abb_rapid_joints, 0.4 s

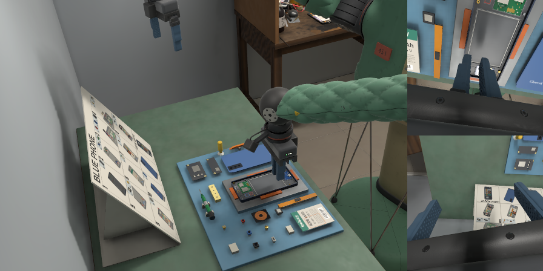R joints 129 47 -110 93 -64 97 -137, 781 -300 344, 0 0 -100, 0 100 0, 110. L joints 118 34 -120 111 108 -70 52, 711 89 71, 0 0 -100, -27 -96 0, 13. Torso joints 540. Camera 1264 716 829, -39 -70 -60, -83 55 -10
T_ROB_R: MoveAbsJ [128.7,46.7,-110.4,93.0,-64.3,97.3,-136.7], vmax, fine, tool0;
T_ROB_R: g_MoveTo 110.0;
T_ROB_L: MoveAbsJ [117.9,33.8,-119.5,111.0,107.5,-70.2,52.4], vmax, fine, tool0;
T_ROB_L: g_MoveTo 13.5;
Set_torso [540.1];

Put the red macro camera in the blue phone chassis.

T_ROB_R: MoveAbsJ [128.7,46.7,-110.4,93.1,-64.2,97.3,-136.7], vmax, fine, tool0;
T_ROB_L: MoveAbsJ [115.3,31.9,-119.3,99.3,108.9,-72.1,42.5], vmax, fine, tool0;
T_ROB_L: g_MoveTo 16.5;
